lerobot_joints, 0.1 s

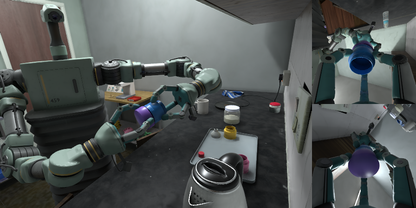R joints 46 -10 -44 69 -76 66 -12, 437 283 268, -29 92 27, -96 -27 -10, 63, tips 0 -40 146, 34 19 146, -34 20 146. L joints 72 87 -78 98 -36 75 3, 427 338 280, 24 -94 -25, 87 33 -37, 56, tips 0 31 145, 34 -19 146, -34 -18 146. Torso joints 392. Base. Camera 916 201 469, -92 24 -31, 28 96 -8
{"right_j1.pos": 45.8, "right_j2.pos": -10.3, "right_j3.pos": -44.2, "right_j4.pos": 69.4, "right_j5.pos": -75.8, "right_j6.pos": 66.4, "right_j7.pos": -11.7, "right_grip.pos": 44, "right_thumb_x.pos": 0.0, "right_thumb_y.pos": -40.0, "right_thumb_z.pos": 145.8, "right_index_x.pos": 34.3, "right_index_y.pos": 18.9, "right_index_z.pos": 145.9, "right_middle_x.pos": -33.9, "right_middle_y.pos": 19.7, "right_middle_z.pos": 145.7, "left_j1.pos": 72.5, "left_j2.pos": 87.1, "left_j3.pos": -77.8, "left_j4.pos": 98.4, "left_j5.pos": -36.4, "left_j6.pos": 75.1, "left_j7.pos": 3.0, "left_grip.pos": 40, "left_thumb_x.pos": 0.0, "left_thumb_y.pos": 30.6, "left_thumb_z.pos": 144.8, "left_index_x.pos": 33.8, "left_index_y.pos": -19.1, "left_index_z.pos": 146.2, "left_middle_x.pos": -34.2, "left_middle_y.pos": -18.4, "left_middle_z.pos": 146.1, "t1.pos": 392.2, "forward.pos": 0.0, "left.pos": 0.0, "turn_left.pos": 0.0}

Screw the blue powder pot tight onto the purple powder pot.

{"right_j1.pos": 46.4, "right_j2.pos": -9.9, "right_j3.pos": -45.6, "right_j4.pos": 69.4, "right_j5.pos": -73.5, "right_j6.pos": 65.0, "right_j7.pos": 10.4, "right_grip.pos": 34, "right_thumb_x.pos": 0.0, "right_thumb_y.pos": -4.2, "right_thumb_z.pos": 131.4, "right_index_x.pos": -5.4, "right_index_y.pos": -7.2, "right_index_z.pos": 122.9, "right_middle_x.pos": 5.3, "right_middle_y.pos": -7.4, "right_middle_z.pos": 121.7, "left_j1.pos": 71.8, "left_j2.pos": 86.7, "left_j3.pos": -75.8, "left_j4.pos": 98.6, "left_j5.pos": -38.4, "left_j6.pos": 75.5, "left_j7.pos": -17.7, "left_grip.pos": 29, "left_thumb_x.pos": 0.0, "left_thumb_y.pos": 14.5, "left_thumb_z.pos": 139.7, "left_index_x.pos": -13.9, "left_index_y.pos": -3.6, "left_index_z.pos": 119.2, "left_middle_x.pos": 15.2, "left_middle_y.pos": -4.7, "left_middle_z.pos": 119.0, "t1.pos": 392.2, "forward.pos": 0.1, "left.pos": 0.0, "turn_left.pos": 0.0}
